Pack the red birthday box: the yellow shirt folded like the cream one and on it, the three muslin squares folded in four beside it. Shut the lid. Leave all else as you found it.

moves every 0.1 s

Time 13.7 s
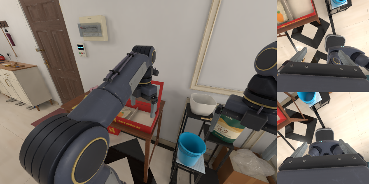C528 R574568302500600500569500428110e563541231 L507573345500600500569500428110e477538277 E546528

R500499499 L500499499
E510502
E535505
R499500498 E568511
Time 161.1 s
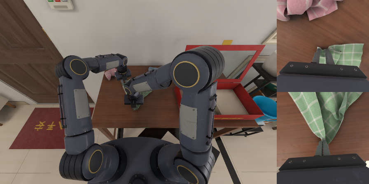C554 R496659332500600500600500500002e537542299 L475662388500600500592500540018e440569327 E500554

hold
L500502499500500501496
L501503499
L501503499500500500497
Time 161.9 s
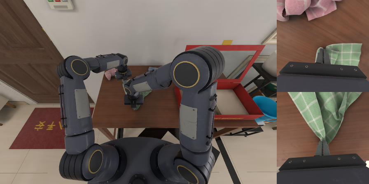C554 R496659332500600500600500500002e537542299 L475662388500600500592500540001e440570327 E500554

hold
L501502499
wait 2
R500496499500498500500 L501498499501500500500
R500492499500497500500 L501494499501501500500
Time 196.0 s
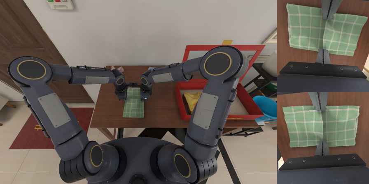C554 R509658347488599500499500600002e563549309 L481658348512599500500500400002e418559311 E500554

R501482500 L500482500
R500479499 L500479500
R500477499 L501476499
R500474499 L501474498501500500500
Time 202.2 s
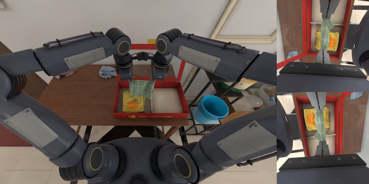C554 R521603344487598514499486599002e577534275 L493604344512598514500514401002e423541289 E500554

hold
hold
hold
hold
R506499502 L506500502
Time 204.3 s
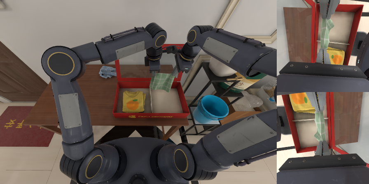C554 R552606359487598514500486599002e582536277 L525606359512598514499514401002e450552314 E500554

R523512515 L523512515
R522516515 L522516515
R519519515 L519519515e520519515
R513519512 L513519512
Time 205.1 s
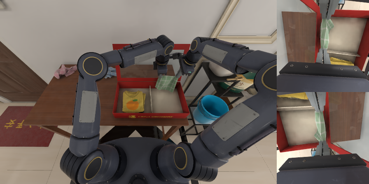C554 R565623370487598514500486599002e584542288 L538623370512598514499514401002e463564323 E500554

R499525503 L499524503
R499520499501500499500 L499520499501500500500
R499516494 L499517495
R499512487502500500500 L499513487502500500500
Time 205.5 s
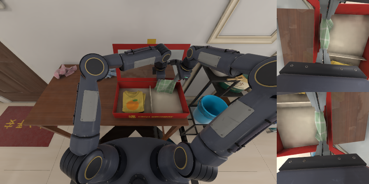C554 R565632370488598514500486599002e584543291 L538632371512598514500515401002e462566325 E500554

R499509482502501500500 L499510481502500500500
R499507479502500500500 L499507479502500500500
R499506481502500500500 L498505481502500500500
R499506482502500500500 L499505482
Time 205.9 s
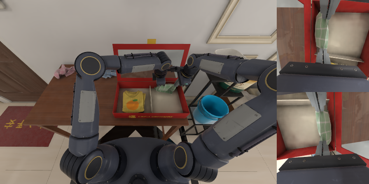C554 R565637363488598517500483598002e585541285 L537637363512598518500518402002e460562323 E500554

R499505484502500500500 L499505484501500499500
R499504486 L499505486501500500500e497498499
R499503487501500500500 L499504487501500500500e498499499
R499502488 L499503488501500500500e499497498
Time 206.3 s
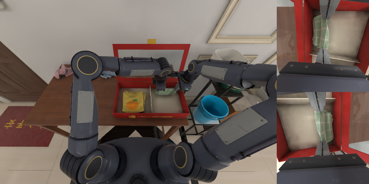C554 R565639357487597519501481598002e585539280 L537639357512597519500519402002e459561321 E500554

R499502489501500500500 L499502489502500500500e499496497
R499502490 L499501490
R500502490502500500500 L500501490
R499501491 L499501490501500500500
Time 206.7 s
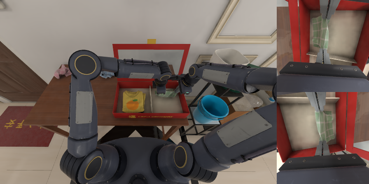C554 R565640352487597521501479598002e585538277 L537640353512597521500521402002e459559320 E500554

R499501491 L499501491
R499500492 L499501492
R500500493501500500500 L500500493501500500500
R500500495 L499500495
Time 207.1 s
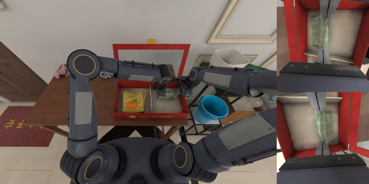C554 R565641349487597522501478598002e585537274 L538641349512597522500522402002e459558319 E500554

hold
hold
hold
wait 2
R498499499
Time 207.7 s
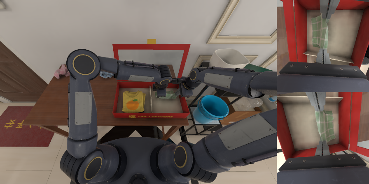C554 R565641349487597522501478597002e585537274 L537641349512597522500522403002e459557319 E500554

hold
hold
R499499499
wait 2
R499501495 L498501495
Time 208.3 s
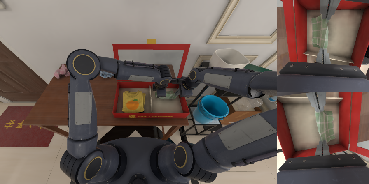C554 R565641349487597522501478597002e585537274 L537641349512597522500522403002e459557319 E500554

R499503492 L498503492
R500504489501500499500 L499505489
R500506488 L499506487501500499500
R499508485 L499508485
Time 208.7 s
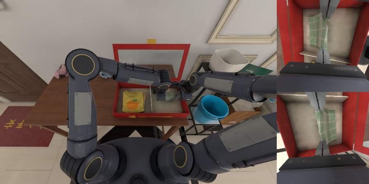C554 R565644344488597523500477597002e585537272 L537644344512597523500523403002e459556318 E500554

R499510484501500500500 L499510484501501500500
R499513483 L499513483501501500500
R499514483501500499500 L499514483
R499515485 L499515485
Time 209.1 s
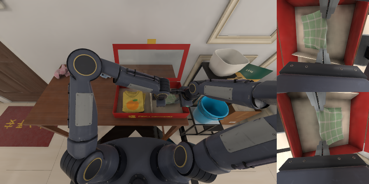C554 R565649338488596524500476597002e585536271 L537649338513596524499524403002e461555317 E500554

R499515486 L500515486
R499514489 L500514488
R500511491 L499512491
R500510493 L499510493
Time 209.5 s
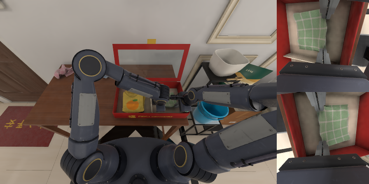C554 R565655333489596524500476597002e585537273 L537656333513596524499524403002e464556317 E500554

R499508494 L499508494
L499504497
R499500498
hold
hold
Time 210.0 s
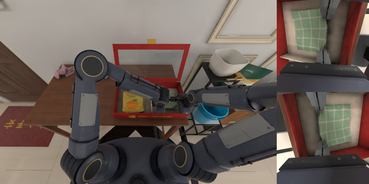C554 R565657332489596524500476597002e585537274 L537657332513596524499524403002e465557317 E500554

R500499499500500500528 L499499499501500500528
L499499498
R499499498 L499499497500499500500
R499499498 L499499497
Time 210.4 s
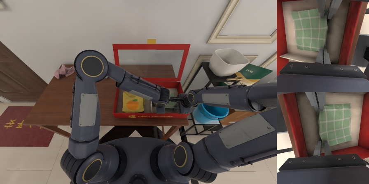C554 R565657332489596524500476597009e585537274 L537657332512596524500524403002e465556317 E500554

R499499497500500501500 L500499497
R500498497 L500498497
R500497496 L499497496499500500500e497502502
R499494496498500500500 L499494496498500500500
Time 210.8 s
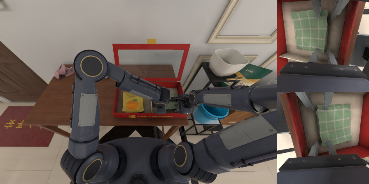C554 R565656331488596524501476597030e585537272 L537656331512597523500523403030e465556317 E500554

R499487497497500500500 L499488497497500500500
R499481498496500500500 L499481498497500500500
R499481498496500500500 L499480498497500500500
R499484498 L499483498497500500500
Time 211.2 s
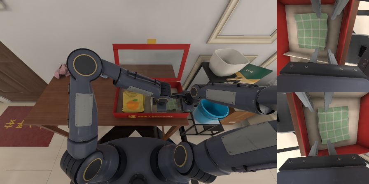C554 R565649330488598518501482598030e584536267 L537649330512597519500519402030e461555316 E500554

R499490499499500500500 L499490499
hold
hold
hold
